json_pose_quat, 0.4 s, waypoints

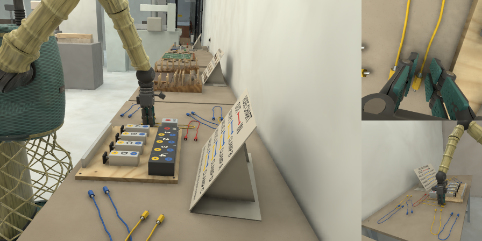R 615 -39 23, 6 -1 -100, -11 -99 0, 24. Base. Camera 747 -1374 501, 1 94 -33, 100 -1 3
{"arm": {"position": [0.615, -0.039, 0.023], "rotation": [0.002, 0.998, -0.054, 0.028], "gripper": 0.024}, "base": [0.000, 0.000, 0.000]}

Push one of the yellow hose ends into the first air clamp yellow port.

{"arm": {"rotation": [0.005, 0.998, -0.058, 0.026], "gripper": 0.008}, "base": [0.001, 0.000, -0.001]}
